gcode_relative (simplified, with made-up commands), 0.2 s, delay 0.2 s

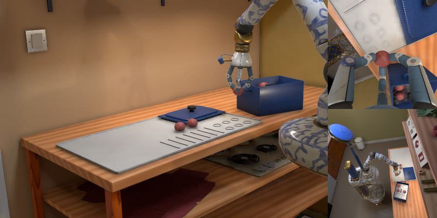R 530 -86 146, 8 3 -100, 56 -83 2, 31, tips 0 -25 145, 21 13 145, -19 11 145. Base. Camera -547 1294 505, 72 -65 -25, -67 -74 -4

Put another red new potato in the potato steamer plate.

G91 G1 X16.7 Y-41.4 Z5.3 A0.4 B-0.8 C5.3 S16.1
M100 (thumb) 0.0 2.0 -2.0
M100 (index) -2.0 -1.0 -2.0
M100 (middle) 2.0 -1.0 -3.0
